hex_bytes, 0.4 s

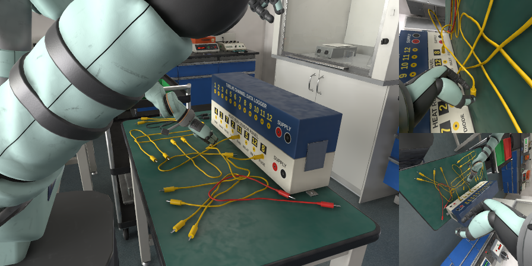R 117 6 504, 54 80 -26, -24 44 87, 8, tips 13 25 105, 13 54 105, 6 37 63. L 38 436 930, 42 77 49, -74 -2 67, 8, tips 12 -24 104, 13 -54 106, 5 -37 62. Base. Camera 458, 0 39 92, 100 1 0

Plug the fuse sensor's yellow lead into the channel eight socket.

800800800800800800E7680080080080080080080080080084080384D800800800E5E800800800800800800800800800800800800
